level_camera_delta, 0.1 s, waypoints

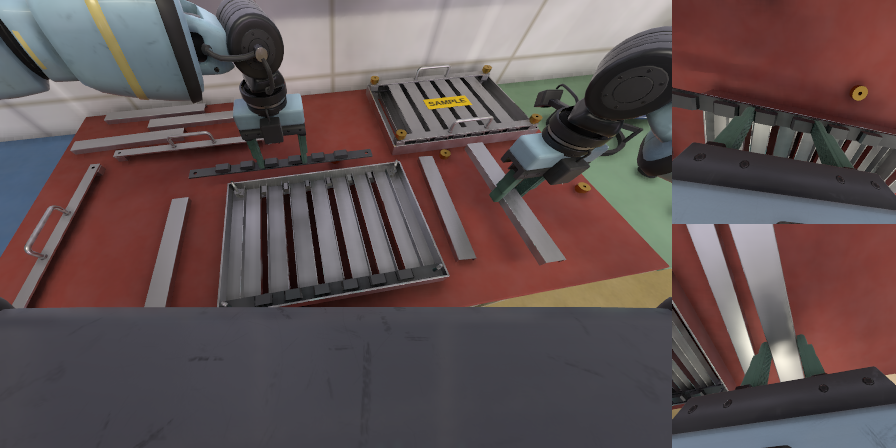R 328 339 264, 0 100 0, 99 0 17, 36. L -113 340 355, -1 100 1, 99 1 17, 79. Base. Head 0 60. Camera 419, 0 87 50, 100 0 0

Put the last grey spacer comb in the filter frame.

R500501500500500500492 L546500501499500499492 B500500500 E500500
